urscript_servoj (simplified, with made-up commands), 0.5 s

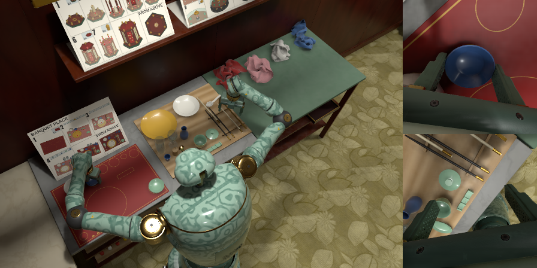R joints 136 80 -91 112 -136 151 -158, 413 -416 233, 1 0 -100, -76 -66 -1, 99. L joints 105 50 -98 83 122 -99 14, 589 334 23, -1 0 -100, -76 -65 0, 67. Torso joints 196. Base. Camera -295 358 1627, 41 -34 -84, -60 -80 3
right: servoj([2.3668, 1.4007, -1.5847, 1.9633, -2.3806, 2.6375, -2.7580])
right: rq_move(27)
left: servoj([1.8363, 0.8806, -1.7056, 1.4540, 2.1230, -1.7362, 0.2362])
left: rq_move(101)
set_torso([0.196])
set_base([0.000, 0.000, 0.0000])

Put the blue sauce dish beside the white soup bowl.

left: servoj([1.8304, 0.8782, -1.7048, 1.4499, 2.1180, -1.7310, 0.2326])
left: rq_move(57)
